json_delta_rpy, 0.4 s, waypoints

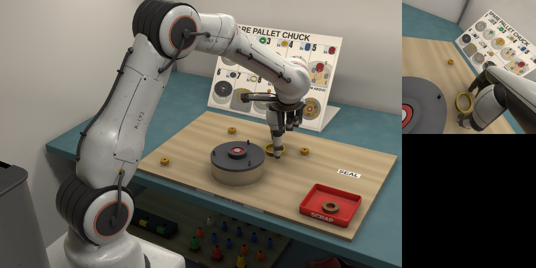R 696 -83 41, 0 0 -100, 87 49 0, 47, tips 21 19 177, 21 113 178, 9 62 106, -14 57 94, -31 56 85. Base. Camera -450 -595 776, 72 49 -49, 53 -85 -6

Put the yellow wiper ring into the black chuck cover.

{"arm": {"position": {"x": -0.8, "y": -0.6, "z": -9.1}, "thumb": {"thumb_x": 0.0, "thumb_y": 0.4, "thumb_z": -0.8}, "index": {"index_x": 0.0, "index_y": 0.1, "index_z": 0.0}, "middle": {"middle_x": 0.0, "middle_y": 0.0, "middle_z": 0.1}, "ring": {"ring_x": 0.0, "ring_y": 0.0, "ring_z": 0.1}, "little": {"little_x": 0.2, "little_y": 0.0, "little_z": 0.1}}}
